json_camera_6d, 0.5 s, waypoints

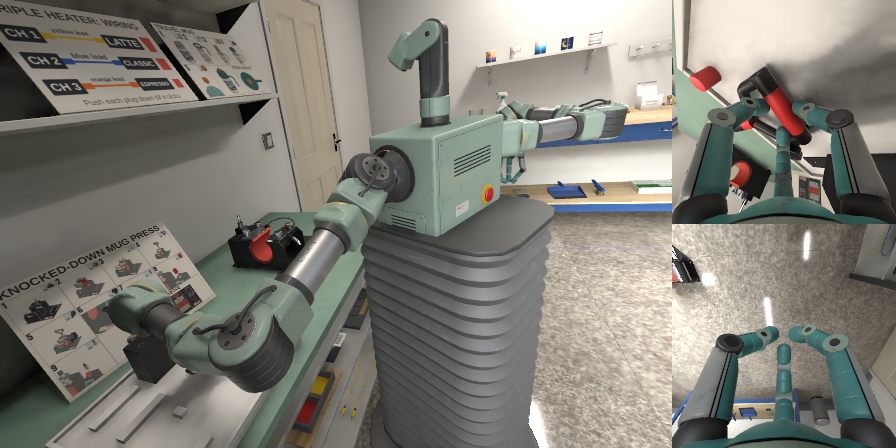R 664 -172 1203, 15 91 38, -58 -23 78, 14, tips 0 -15 147, 13 8 146, -13 7 146. L -268 300 726, 37 64 67, -43 76 -49, 32, tips 0 20 149, 22 -14 148, -22 -14 147. Base. Camera 1372, -15 -91 -38
{"right": {"position": [0.664, -0.172, 1.203], "rotation": [-0.799, 0.335, -0.499, -0.583, -0.226, 0.781], "gripper": 0.014, "thumb": [0.000, -0.015, 0.147], "index": [0.013, 0.008, 0.146], "middle": [-0.013, 0.007, 0.146]}, "left": {"position": [-0.268, 0.300, 0.726], "rotation": [0.825, 0.101, -0.555, -0.426, 0.758, -0.495], "gripper": 0.032, "thumb": [0.000, 0.020, 0.149], "index": [0.022, -0.014, 0.148], "middle": [-0.022, -0.014, 0.147]}, "base": [0.000, 0.000, 0.000]}

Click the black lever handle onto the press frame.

{"right": {"position": [0.664, -0.172, 1.203], "rotation": [-0.799, 0.331, -0.501, -0.583, -0.223, 0.782], "gripper": 0.014, "thumb": [0.000, -0.015, 0.147], "index": [0.013, 0.008, 0.147], "middle": [-0.013, 0.008, 0.147]}, "left": {"position": [-0.267, 0.301, 0.727], "rotation": [0.825, 0.100, -0.556, -0.424, 0.759, -0.493], "gripper": 0.015, "thumb": [0.000, 0.016, 0.148], "index": [0.011, 0.001, 0.141], "middle": [-0.015, -0.004, 0.143]}, "base": [0.000, 0.000, 0.000]}
